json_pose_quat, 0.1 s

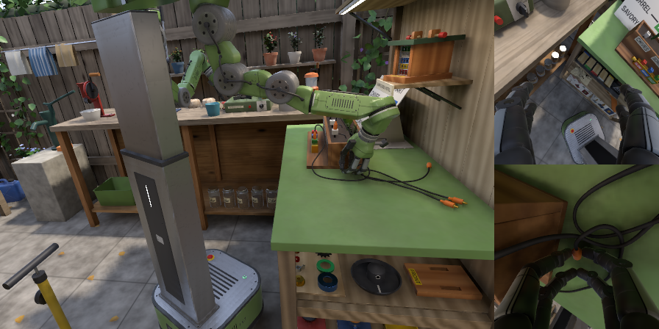R 305 -563 25, 16 42 -89, -60 -67 -43, 12, tips 18 -13 146, 18 15 146, -18 6 147, -18 -7 146. L 551 222 228, 37 -46 -80, -39 -86 32, 126, tips 18 74 147, 18 -74 147, -18 -74 147, -18 74 147. Base. Camera -602 -886 451, 69 61 -38, 63 -77 -9
{"right": {"position": [0.305, -0.563, 0.025], "rotation": [0.231, -0.915, 0.331, -0.005], "gripper": 0.012, "thumb": [0.018, -0.013, 0.146], "index": [0.018, 0.015, 0.146], "middle": [-0.018, 0.006, 0.147], "ring": [-0.018, -0.007, 0.146]}, "left": {"position": [0.551, 0.222, 0.228], "rotation": [0.210, 0.937, -0.154, 0.232], "gripper": 0.126, "thumb": [0.018, 0.074, 0.147], "index": [0.018, -0.074, 0.147], "middle": [-0.018, -0.074, 0.147], "ring": [-0.018, 0.074, 0.147]}, "base": [0.000, 0.000, 0.000]}

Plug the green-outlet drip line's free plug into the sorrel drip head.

{"right": {"position": [0.305, -0.562, 0.026], "gripper": 0.000, "thumb": [0.018, 0.002, 0.139], "index": [0.018, -0.007, 0.136], "middle": [-0.018, -0.013, 0.135], "ring": [-0.018, 0.012, 0.135]}, "left": {"position": [0.551, 0.221, 0.228], "rotation": [0.210, 0.937, -0.154, 0.231]}}
